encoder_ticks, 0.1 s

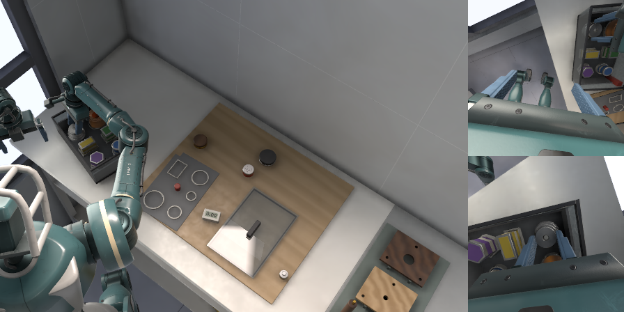R joints 79 26 -77 52 92 -88 -82, 598 -182 855, -7 25 -97, 96 29 0, 39. L joints 108 5 -91 75 -73 95 -109, 463 -42 1028, 0 0 -100, 0 -100 0, 110. Torso joints 336. Base. Camera -528 -288 2386, 46 -21 -86, -36 -93 3
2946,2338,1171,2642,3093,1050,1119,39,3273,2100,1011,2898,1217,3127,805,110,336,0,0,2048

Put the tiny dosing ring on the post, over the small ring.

2943,2337,1171,2639,3092,1052,1117,35,3273,2100,1011,2898,1217,3127,804,110,336,0,0,2048
